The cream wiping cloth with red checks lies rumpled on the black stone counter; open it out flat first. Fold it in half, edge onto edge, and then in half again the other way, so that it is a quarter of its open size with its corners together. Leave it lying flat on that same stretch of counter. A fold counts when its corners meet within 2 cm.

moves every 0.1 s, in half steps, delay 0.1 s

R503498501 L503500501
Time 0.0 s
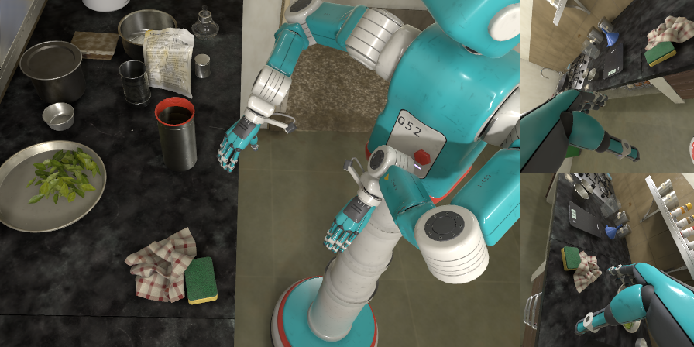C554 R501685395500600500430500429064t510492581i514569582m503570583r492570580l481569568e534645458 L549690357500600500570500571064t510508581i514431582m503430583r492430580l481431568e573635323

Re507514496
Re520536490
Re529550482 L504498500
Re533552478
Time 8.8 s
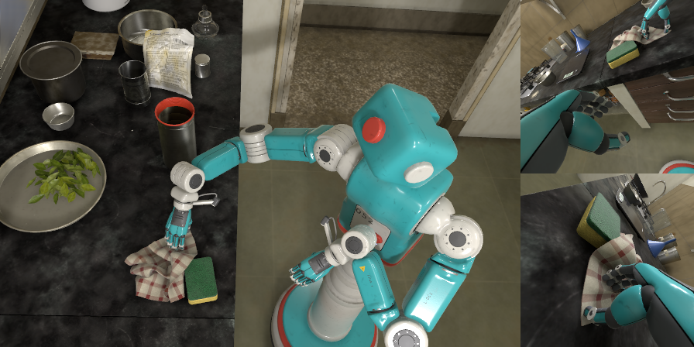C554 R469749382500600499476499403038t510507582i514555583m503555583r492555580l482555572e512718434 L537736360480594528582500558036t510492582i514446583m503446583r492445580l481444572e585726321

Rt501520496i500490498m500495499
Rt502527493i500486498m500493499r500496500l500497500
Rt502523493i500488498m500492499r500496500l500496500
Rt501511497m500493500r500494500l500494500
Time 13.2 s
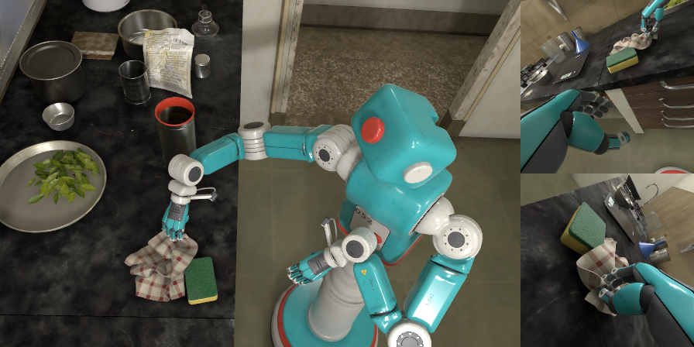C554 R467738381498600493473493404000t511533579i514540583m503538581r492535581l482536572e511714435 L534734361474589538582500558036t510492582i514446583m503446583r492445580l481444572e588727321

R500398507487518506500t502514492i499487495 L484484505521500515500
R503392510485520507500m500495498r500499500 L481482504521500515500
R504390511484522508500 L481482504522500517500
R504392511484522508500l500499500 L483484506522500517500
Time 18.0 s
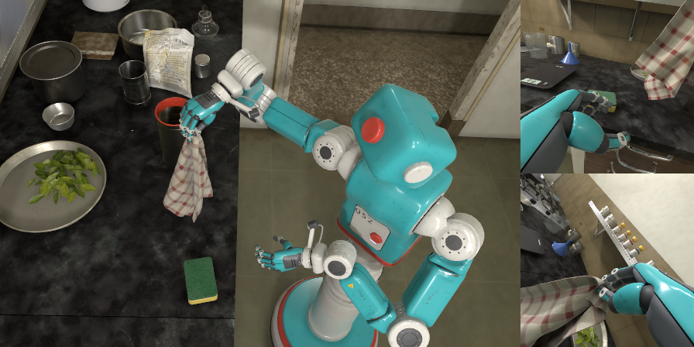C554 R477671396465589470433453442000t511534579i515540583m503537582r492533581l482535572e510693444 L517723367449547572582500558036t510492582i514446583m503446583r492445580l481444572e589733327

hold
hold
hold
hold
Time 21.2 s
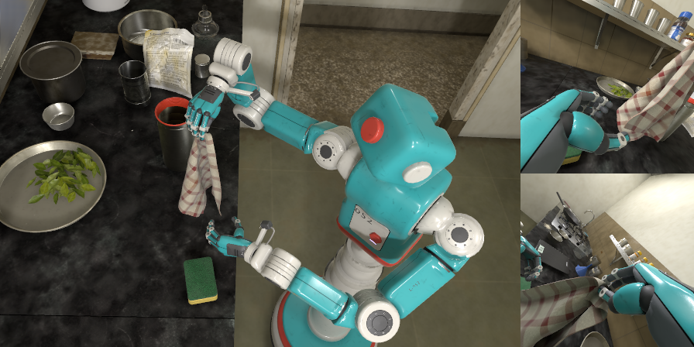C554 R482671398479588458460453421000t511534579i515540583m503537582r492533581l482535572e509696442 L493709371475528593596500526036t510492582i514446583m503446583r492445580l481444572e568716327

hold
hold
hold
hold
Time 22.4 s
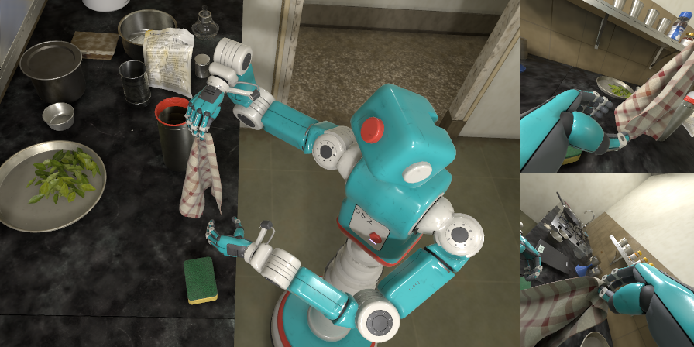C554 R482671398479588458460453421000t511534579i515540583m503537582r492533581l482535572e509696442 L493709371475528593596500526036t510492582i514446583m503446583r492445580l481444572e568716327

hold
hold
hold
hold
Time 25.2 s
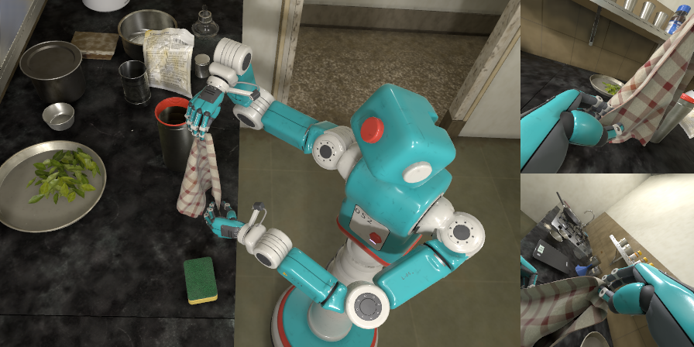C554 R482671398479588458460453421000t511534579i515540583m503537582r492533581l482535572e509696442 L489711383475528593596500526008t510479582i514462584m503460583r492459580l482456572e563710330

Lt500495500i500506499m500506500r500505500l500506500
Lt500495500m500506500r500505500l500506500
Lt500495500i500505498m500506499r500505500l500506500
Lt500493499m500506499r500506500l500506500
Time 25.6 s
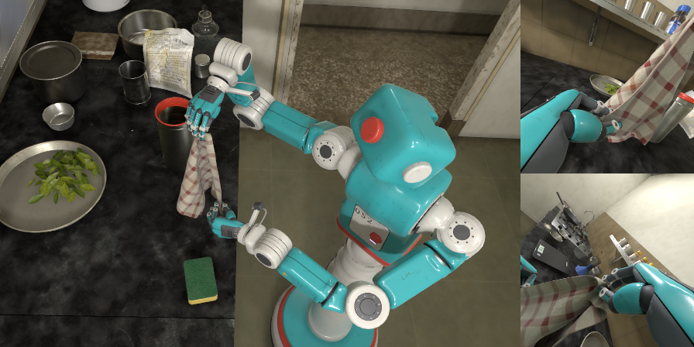C554 R482671398479588458460453421000t511534579i515540583m503537582r492533581l482535572e509696442 L489711383475528593596500526000t510476583i514467583m503467583r492465581l481464573e563710330

Lt500492499r500506500l501506500
Lt501490497i499504498m500502499r500505500
Lt502480492i498509496m501504497
Lt504470486i497514492m501509495
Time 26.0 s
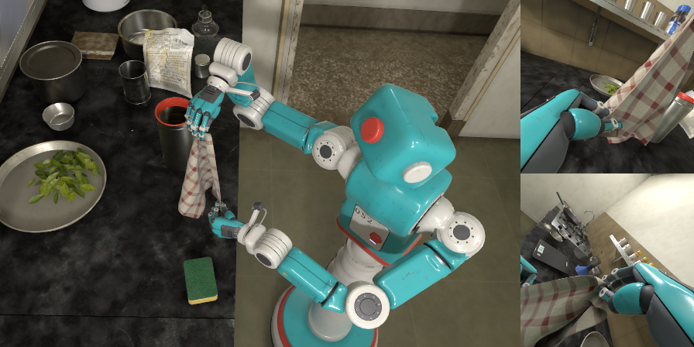C554 R482671398479588458460453421000t511534579i515540583m503537582r492533581l482535572e509696442 L489711383475528593596500526000t509475583i514469582m503468583r492471581l482469573e563710330

Lt504468484i497515491
Li496515492
hold
Lt505472485
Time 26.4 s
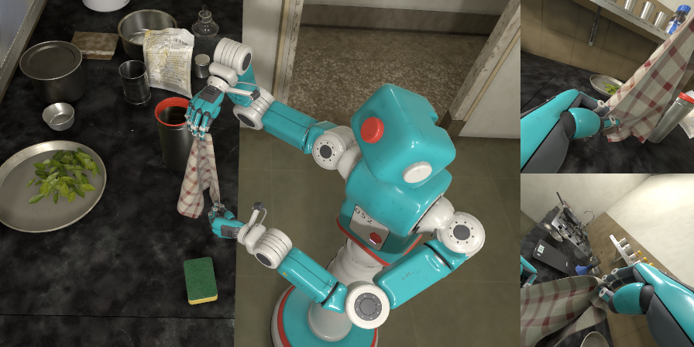C554 R482671398479588458460453421000t511534579i515540583m503537582r492533581l482535572e509696442 L489711383475528593596500526000t509472583i515468583m503469583r492472581l482470573e563710330

hold
hold
hold
L505498501
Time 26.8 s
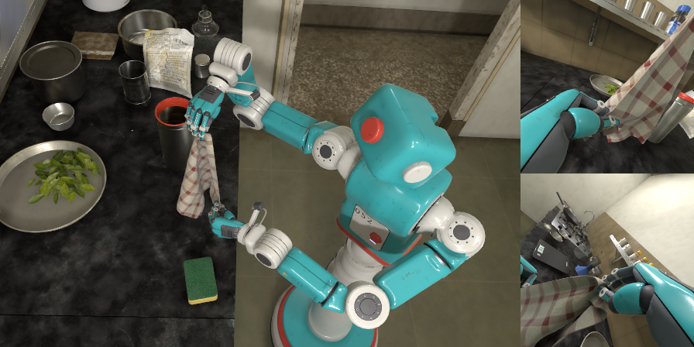C554 R482671398479588458460453421000t511534579i515540583m503537582r492533581l482535572e509696442 L489711383475528593596500526000t509471583i515468583m503469583r492472581l482470573e563710330

hold
L507498500
hold
L505498501
hold
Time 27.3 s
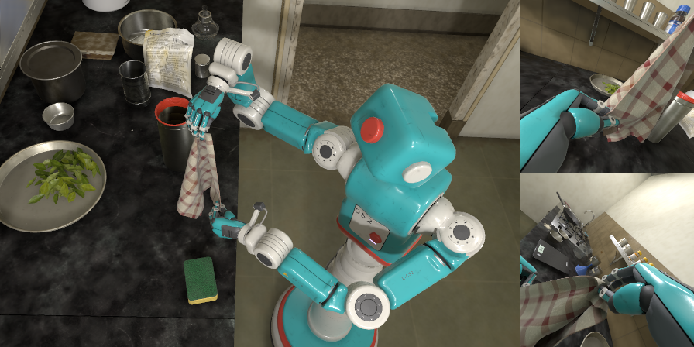C554 R482671398479588458460453421000t511534579i515540583m503537582r492533581l482535572e509696442 L490711383475528593596500526000t509471583i515468583m503469583r492472581l482470573e563710330

hold
hold
hold
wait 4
R499502505498504501500 L502490499494500506500
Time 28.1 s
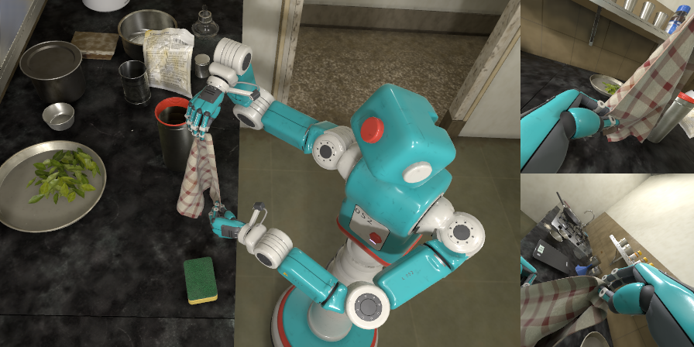C554 R482671398479588458460453421000t511534579i515540583m503537582r492533581l482535572e509696442 L490711383475528593596500526000t509471583i515468583m503469583r492472581l482470573e563710330

R493508511498510501500 L498480497487498510500e492478498
R484512517497518502500 L491470494480496514500e488462496
R480514521493522504500 L490466492474496516500e488454496
R478516522493524504500 L489462490472496519500e486448497
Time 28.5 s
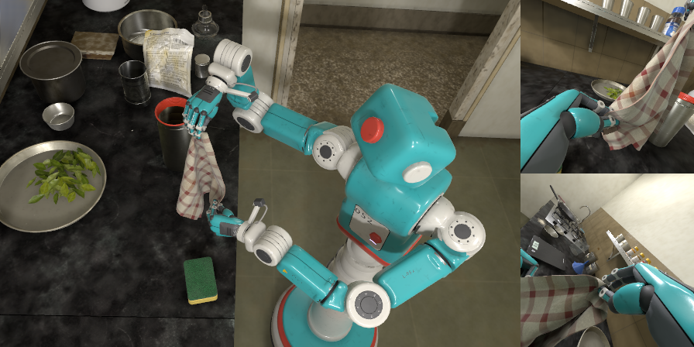C554 R478673400474587458454451426000t511534579i515540583m503537582r492533581l482535572e509700441 L488706381471535589596510528000t509471583i515468582m503469584r492472581l482470573e561704329

R478518522493524504500 L488460491470496520500e488448500
R480516524493524504500 L488460491470496520500e490450503
R480516524493524504500 L489462490472494519500e491452505
R478518522493526504500 L488464488472494519500e492452507
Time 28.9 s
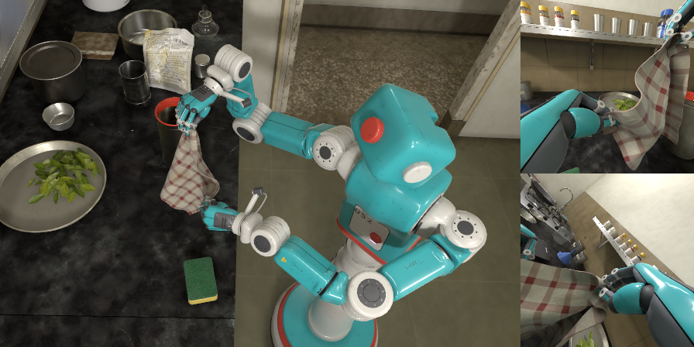C554 R473677405464584459443446438000t511534579i515540583m503537582r492533581l482535572e510707439 L484699379462549579592530526000t509471583i515468582m503468584r492472581l482470573e560693329

R477520521491526505500 L488468491470496520500
R479524520491524505500 L486478492470496520500
R483528518493524504500 L484490493470496520500
R483530515493524504500 L484498493472496519500
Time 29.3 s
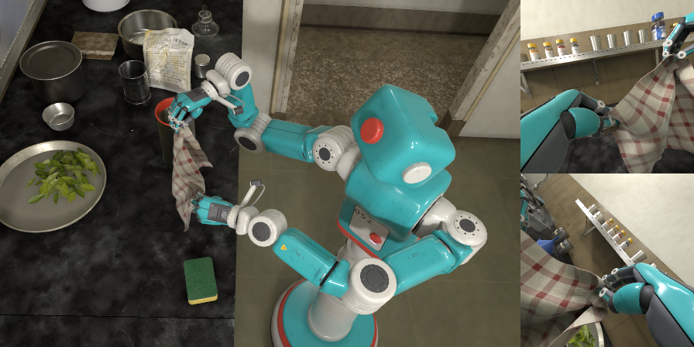C554 R467682410454580462435440453000t511534579i515540583m503537582r492533581l482535572e511714436 L480694376452558566585548521000t509471583i515468583m503468584r492472581l482470573e558688331

R483532515493524504500 L484500493472496519500
R483532515493526504500 L484502493470494520500
R485532514493526504500 L484502493470494520500
R484532512493524504500 L485502495472496519500
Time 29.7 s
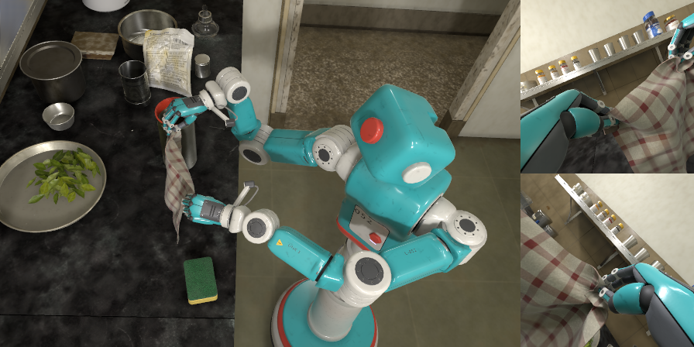C554 R463689413445577467430436469000t511534579i515540583m503537582r492533581l482535572e515722433 L475694375440562551576564512000t509471583i515468583m503468584r492472581l482470573e557690335

R484530512493522504500t502514492 L485500495475496517500
R487522510495516503500 L491500496480496514500
R492516507497512502500 L495500496486498511500
L501500497491500505500
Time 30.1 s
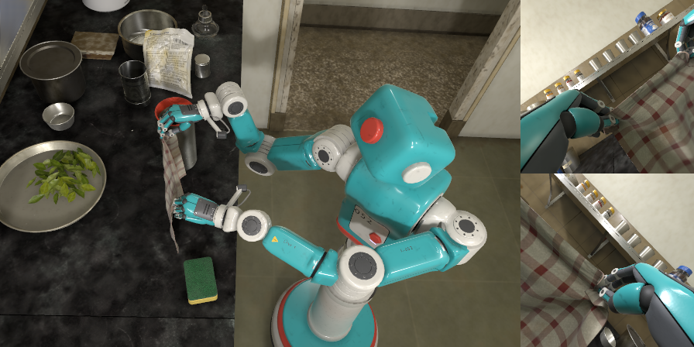C554 R459694415439574472428434482000t511534579i515540583m503537582r492533581l482535572e518727430 L471694373432562539568573502000t509471583i515468583m503468584r492472581l482470573e555691338

hold
R504498502
hold
hold
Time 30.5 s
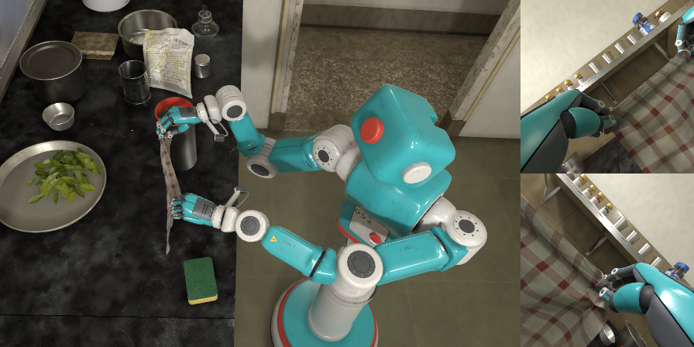C554 R459695416439574472427433483000t511534579i515540583m503537582r492533581l482535572e518728430 L470694373431562537567574500000t509471583i515468583m503468584r492472581l482470573e555691338

hold
hold
hold
hold
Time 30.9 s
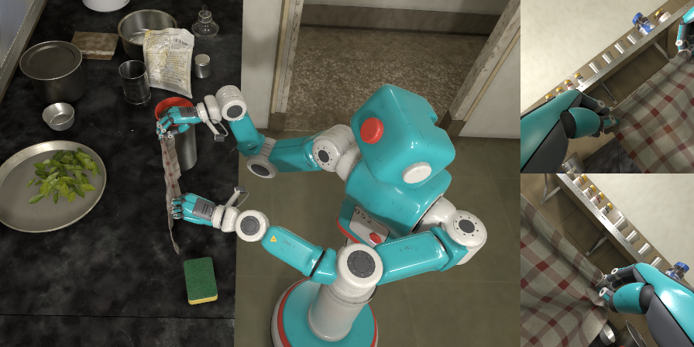C554 R459695416439574472427433483000t511534579i515540583m503537582r492533581l482535572e518728430 L470695373431562537567574500000t509471583i515468583m503468584r492472581l482470573e555691338

hold
hold
hold
hold
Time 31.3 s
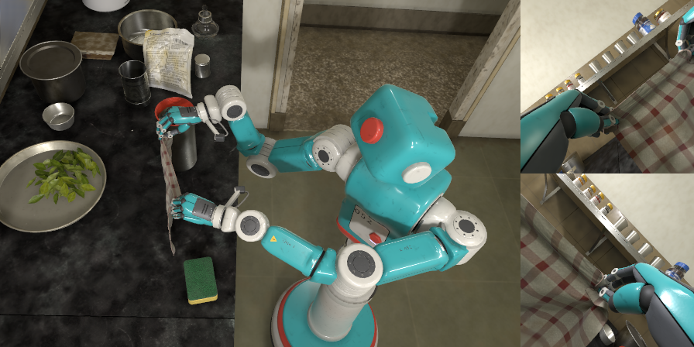C554 R459695416439574472427433483000t511534579i515540583m503537582r492533581l482535572e518728430 L470695373431562537567574500000t509471583i515468583m503468584r492472581l482470573e555691338

hold
hold
hold
hold
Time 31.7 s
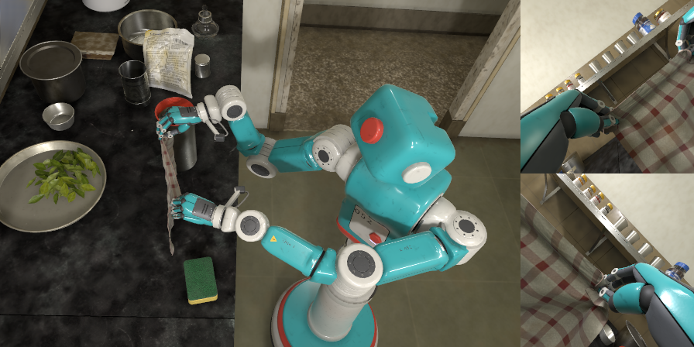C554 R459695416439574472427433483000t511534579i515540583m503537582r492533581l482535572e518728430 L470695373431562537567574500000t509471583i515468583m503468584r492472581l482470573e555691338

hold
hold
hold
Re505496509
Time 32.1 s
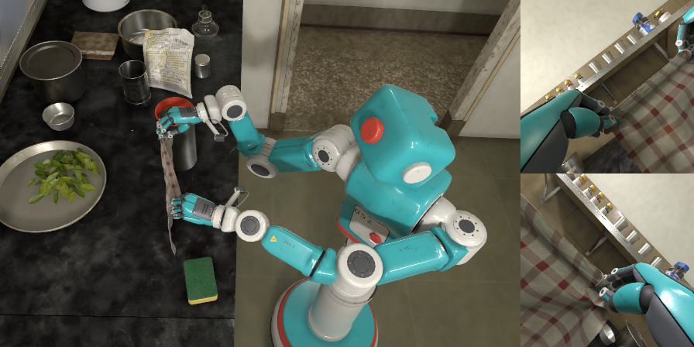C554 R459695416439574472427433483000t511534579i515540583m503537582r492533581l482535572e518728430 L470695373431562537567574500000t509471583i515468583m503468584r492472581l482470573e555691338

Re514490531
Re518484550
Re520480556
Re520474553
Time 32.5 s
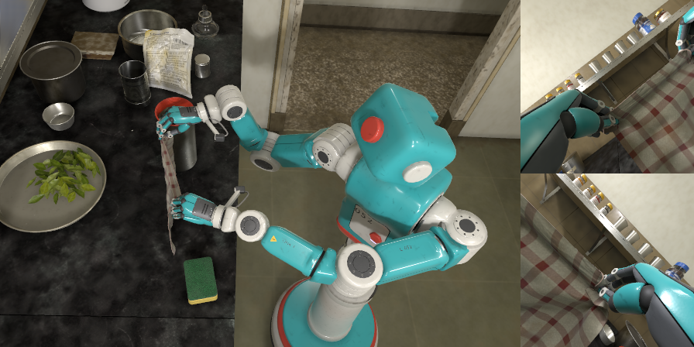C554 R459695416438574473427433483000t511534579i515540583m503537582r492533581l482535572e522725439 L470695373431562537567574500000t509471583i515468583m503468584r492472581l482470573e555691338

Re520470549
Re518468545
Re516466542
R503496501e517462539
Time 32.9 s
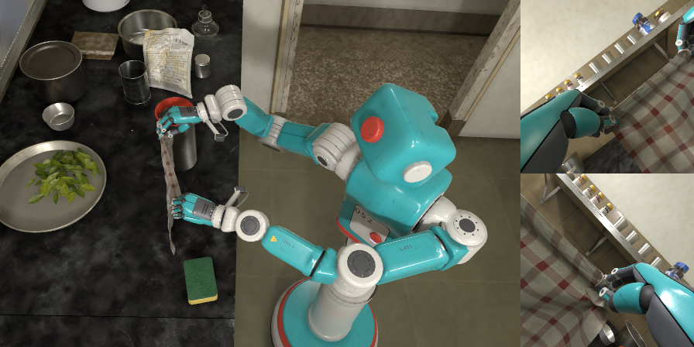C554 R459695416438574473427433483000t511534579i515540583m503537582r492533581l482535572e526719448 L470695373431562537567574500000t509471583i515468583m503468584r492472581l482470573e555691338

Re516460535
Re514460531
R508508502e517474525 L513510502500498500500
R518526503499500498500e524500513 L521528504498496497500
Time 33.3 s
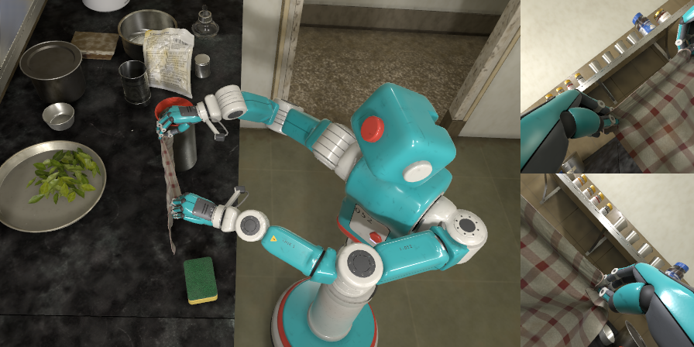C554 R459695416439574473427433483000t511534579i515540583m503537582r492533581l482535572e530712455 L470695373431562537567574500000t509471583i515468583m503468584r492472581l482470573e555692338

R526542505497498495500e534520505 L531542505498494492500e509526483
R533550508496496493500e542526503 L537550508498494492500e511522479
R541556510496496493500e551528504 L545554508497494490500e514526477
R552558513496496493500 L553556510497492488500e517534478
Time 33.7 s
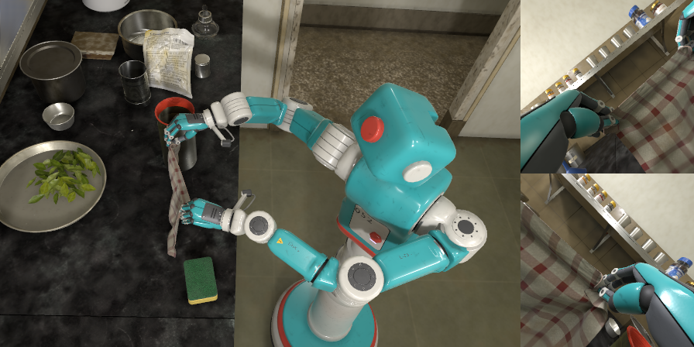C554 R464705417441575470426435483000t511534579i515540583m503537582r492533581l482535572e540717456 L476704374433566533570571502000t509470583i515468583m503468584r492472581l482470573e558698333

R558560514496496493500 L559558513497492488500e520536479
R559560516497496490500 L562558514496492489500
R559560516497496490500t502514491 L559560513496492489500
R558560514497496490500 L559558513496492489500
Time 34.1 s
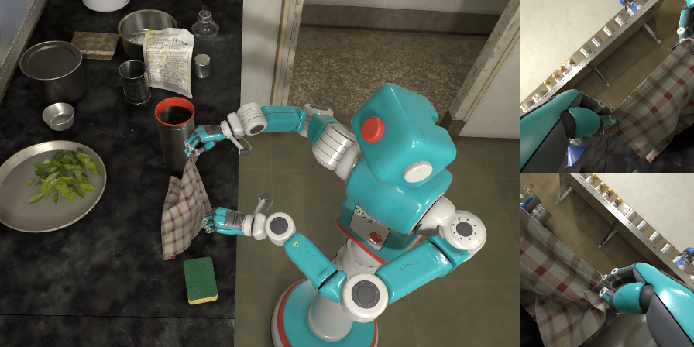C554 R476718420447578466422439483000t511534579i515540583m503537582r492533581l482535572e556721456 L488717377437573527576565504000t509470582i515468583m503468584r492472581l482470573e562707330

R559562513495496491500e571480501 L560558515496492489500
R559562513496496493500e565464507 L559558513494490487500e521548504
R560560515498496492500e556450511 L559558513494492487500e528558511
R559560516497494490500e541444513 L559558513496492489500e535566516
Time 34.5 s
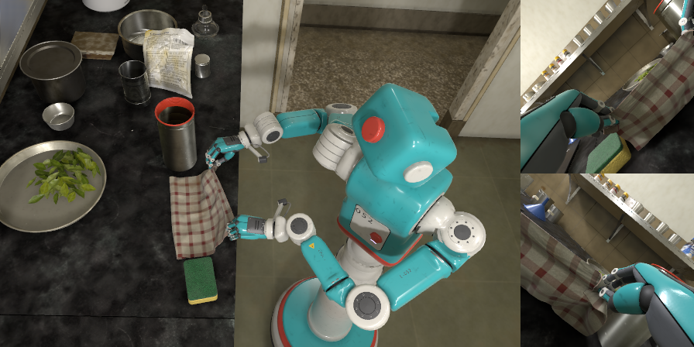C554 R488731422452579463420443482000t511534579i515540583m503537582r492533581l482535572e571714456 L500730380442579520581558507000t509470582i515468583m503468584r492472581l482470573e567717330

R554554516495496491500e534462503 L555554514497492490500e538562521
R548546518498500492500e540502481 L549544512497492490500e533548520
R546538514499498494500e546532460 L547536511497494490500
R544532511497496495500 L545532508497494490500
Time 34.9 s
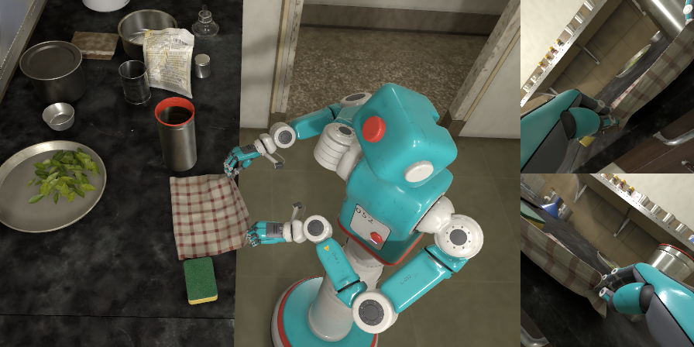C554 R498742425457581460417447482000t511534579i515540583m503537582r492533581l482535572e580712453 L511741382447583515585552510000t509470582i515467583m503468584r492472581l482470573e574728334

R542528507497496495500 L542528507498494492500
R537526508497496495500e527512472 L537526508498494492500
R528518508t501512493i498487495r500501500l500501500e518500487 L527518507
R517508509t500502498i498493497m500499499r500504500l499504500e508494498 L514508503
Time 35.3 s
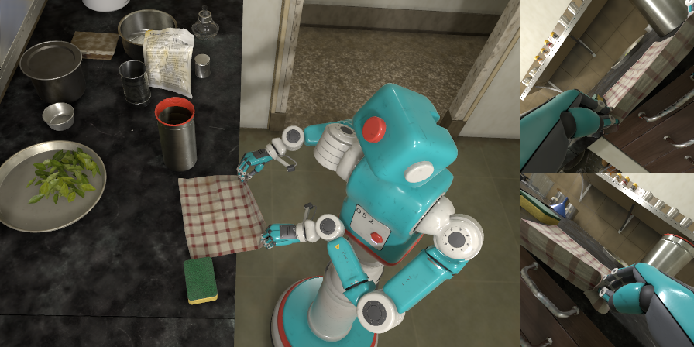C554 R506748427461581457416450481000t511534579i515540583m503537582r492533581l482535572e586716446 L519747384451587511587547513000t509470582i515467583m503468584r492472581l482470573e578732335

R510502508t499486503i499503500m500508501r500511500l500508500e502492503
R507498508t499481503i499506500m500510501r500513500l500511500e500492504
R508496509t499478503i500510500m500513501r500513500l500512500e502492503
R509494511t500484501i500511500m500510500r500510500l500510500e504490502
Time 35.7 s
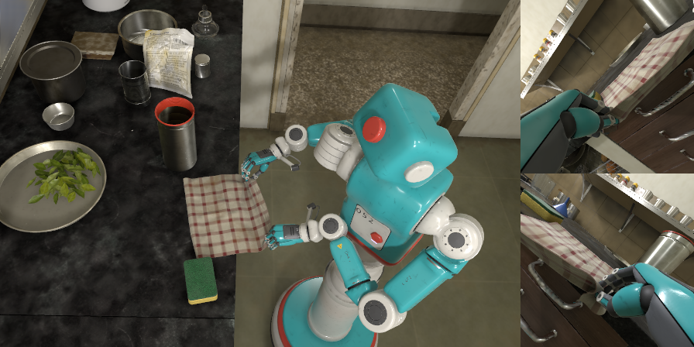C554 R508748428461582457416450481014t510521581i514544583m503545583r492544581l482544572e587714447 L520748384452587511587547513000t509470582i515468583m503468584r492472581l482470573e578732335

R509484511503496501500t500490500i500508500m500507500r500508500l500510500e502480511
R506466506507490500500t500492500i500509500m500508500r500509500l500510499e499472517
R497454495511484503500t500493500i500507500m500507500r500508500e491480517 L503498501
R488450484516478504500t500488500i500512500m500512500r500512499l501509498e481490519
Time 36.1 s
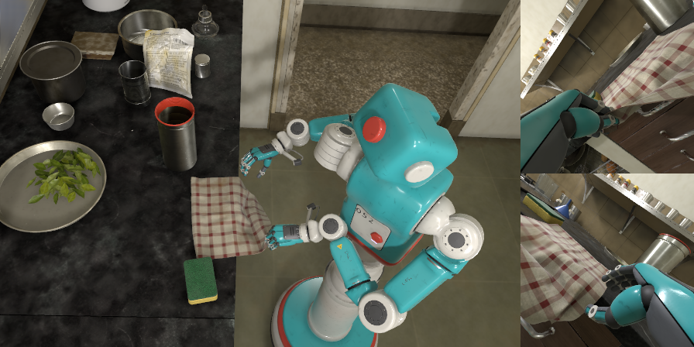C554 R509743430463583458417451475039t510507582i514556583m502556583r492556581l481557572e587709449 L520748384452587511587547513000t509470582i515468583m503468584r492472581l482470573e578732335

R477460474519474505500e466500525
R467476464521472504500e447508532
R459486459521472504500r500502500l500503499e434516530
R458490458522472505500e426522524
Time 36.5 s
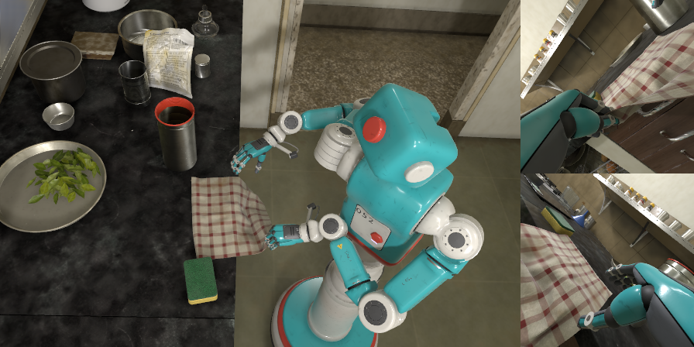C554 R503737424469588464425454453060t510496582i514566583m502566583r492566580l482564570e577711455 L520748384452587511587547513000t509470582i515468583m503468584r492472581l482470573e578732335

R458490458522472505500e422528517
R458490458521472504500e417530510
R458490458521472504500e412528502
R459490459522472505500e412512502
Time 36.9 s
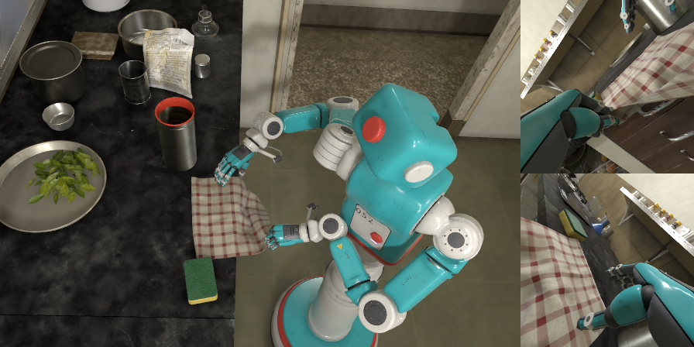C554 R494735415473592472438461432060t510496582i514566583m502566583r492566580l482566569e559716458 L520748384452587511587547513000t509470582i515468583m503468584r492472581l482470573e578732335

R463494462522470505500
R468500466521470504500
R470504469519472505500
R471504471519472505500
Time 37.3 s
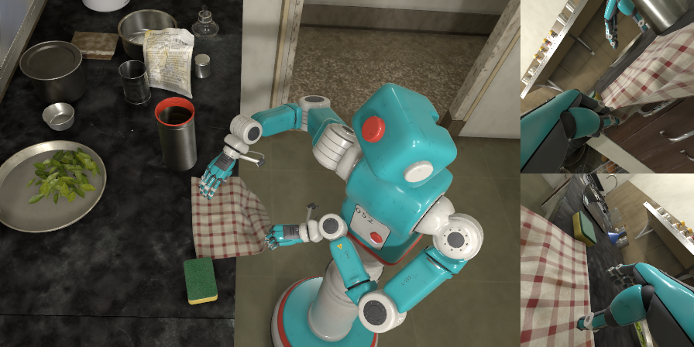C554 R485735408475595481456472415060t510496582i514566583m502566583r492566580l482566569e543714458 L520748384452587511587547513000t509470582i515468583m503468584r492472581l482470573e578732335

R472506473522472505500
R472506473522472505500
R472504473521472504500
R472504473521472504500
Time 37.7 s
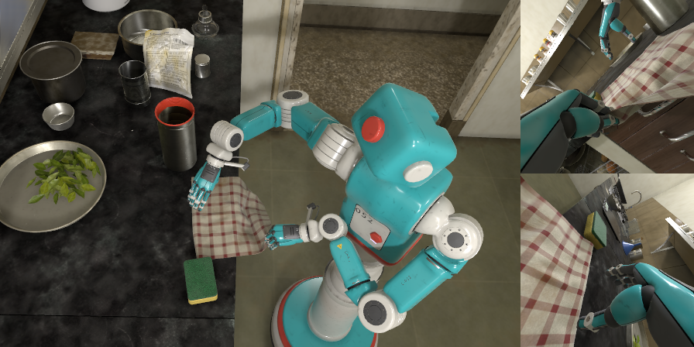C554 R478737402475596491476485404060t510496582i514566583m502566583r492566580l482566569e529708456 L520748384452587511587547513000t509470582i515468583m503468584r492472581l482470573e578732335

R477504477516476504500
R484504482511482503500
R493502488508490502500
hold
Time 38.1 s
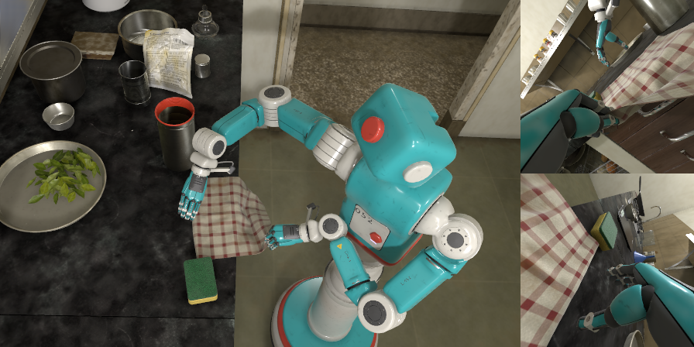C554 R473738398474597498491496400060t510496582i514566583m502566583r492566580l482566569e520703452 L520748384452587511587547513000t509470582i515468583m503468584r492472581l482470573e578732335

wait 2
R503498501
hold
L501500497
hold
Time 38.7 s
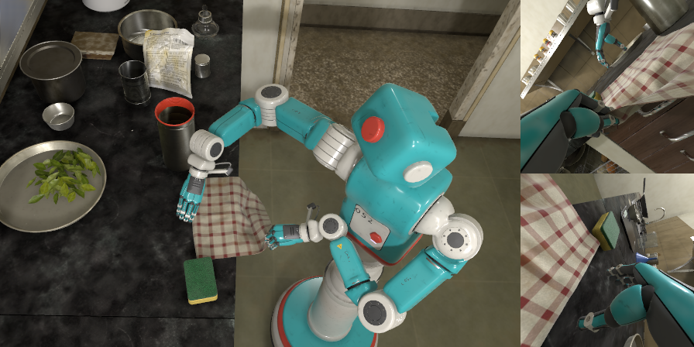C554 R473738398474596499492497400060t510496582i514566583m502566583r492566580l482566569e520703452 L520748384452587511587547513000t509470582i515468583m503468584r492472581l482470573e578732335

hold
hold
R513506502501498506500t500498500i500502500m500502500r500502500l500502499
R524518504501496513500
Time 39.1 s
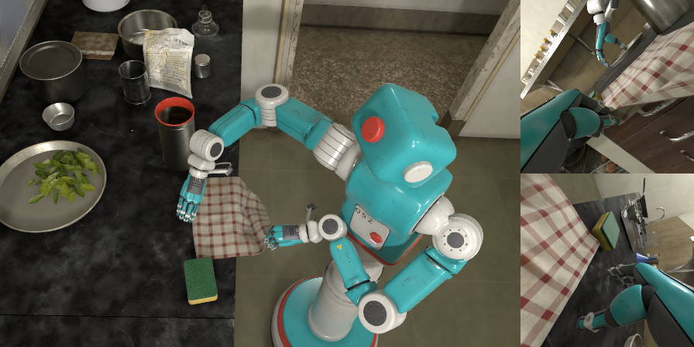C554 R473738398472596499492497400061t510495582i514567583m502566583r492567580l482566569e521703452 L520748384452587511587547513000t509470582i515468583m503468584r492472581l482470573e578732335

R532530506502496520500
R534536505504496521500
R525536503502496515500
R514534501500498507500
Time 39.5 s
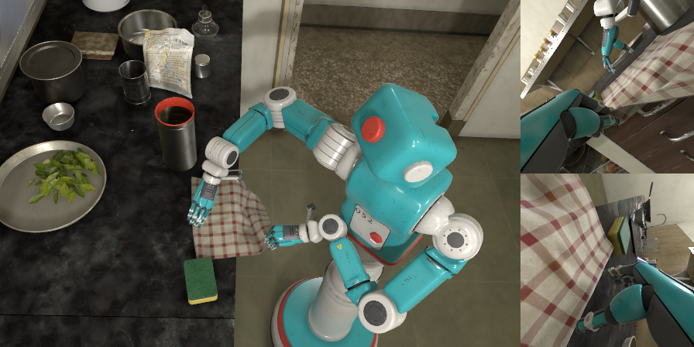C554 R479746399460592500496498400064t510494582i514568583m502568583r492568580l482568568e528708455 L520748384452587511587547513000t509470582i515468583m503468584r492472581l482470573e578732335

R507528500
R503518501
R503508501e495496499
Re493492500
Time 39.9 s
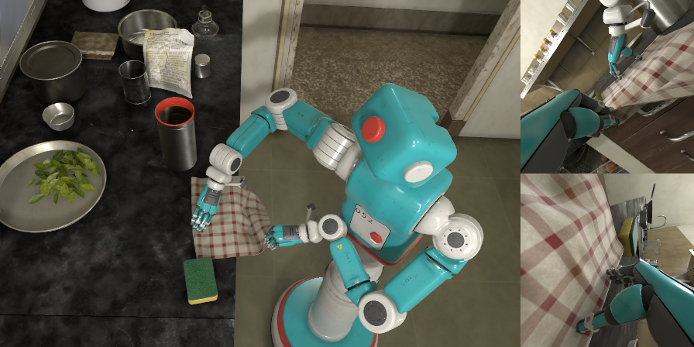C554 R479750399459591500496498400064t508493582i513569582m502568583r492568580l482568568e528709455 L520748384452587511587547513000t509470582i515468583m503468584r492472581l482470573e578732335

hold
hold
Rt503501501i502499501
R498502501 L500498500
R483502499 L486498497499500498500
